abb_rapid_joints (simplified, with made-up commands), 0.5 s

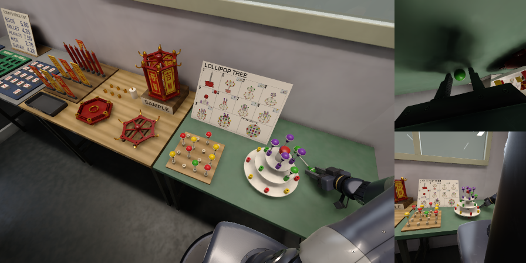R joints 34 63 92 80 46 36, 537 -129 19, 54 49 -68, -66 75 0, 41. Torso joints 539. Base. Camera 9 184 757, 55 26 -80, 42 -91 0
MoveAbsJ [33.8,62.7,91.9,79.7,46.0,35.5], v10, fine, tool0;
g_MoveTo 40.7;
Set_torso [539.0];
Set_base [0.0,0.0,0.0];

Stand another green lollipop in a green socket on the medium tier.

MoveAbsJ [33.8,63.1,91.7,79.8,45.9,35.4], v10, fine, tool0;
g_MoveTo 18.7;
Set_base [0.1,0.1,0.0];
